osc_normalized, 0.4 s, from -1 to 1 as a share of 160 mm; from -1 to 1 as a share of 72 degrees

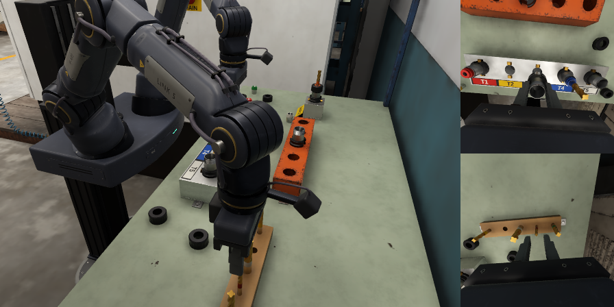R 560 -450 968, -1 1 -100, 1 -100 -1, 27. L 402 0 1014, 0 1 -100, 1 -100 -1, 32. Base. Camera 648 -771 1369, -26 81 -53, 95 32 1

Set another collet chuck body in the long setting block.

[0.002, 0.005, -0.043, -0.003, -0.002, 0.001, 0.51, -0.007, 0.000, -0.041, 0.000, 0.000, 0.000, 1.00, 0.000, 0.000, 0.000]
